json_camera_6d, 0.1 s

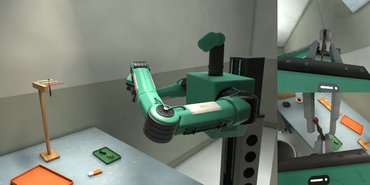R -27 40 1128, -16 70 -70, -93 -34 -13, 8. L -14 3 1111, -9 53 84, -92 -37 13, 35. Base. Camera 562, -3 -97 -22
{"right": {"position": [-0.027, 0.040, 1.128], "rotation": [0.329, -0.628, -0.705, -0.931, -0.341, -0.130], "gripper": 0.008}, "left": {"position": [-0.014, 0.003, 1.111], "rotation": [-0.381, 0.761, -0.525, -0.920, -0.368, 0.135], "gripper": 0.035}, "base": [0.000, 0.000, 0.000]}

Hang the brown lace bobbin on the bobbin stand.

{"right": {"position": [-0.036, 0.039, 1.127], "rotation": [0.309, -0.631, -0.711, -0.935, -0.337, -0.108], "gripper": 0.000}, "left": {"position": [-0.008, -0.008, 1.085], "rotation": [-0.382, 0.761, -0.525, -0.920, -0.370, 0.134], "gripper": 0.035}, "base": [0.000, 0.000, 0.000]}
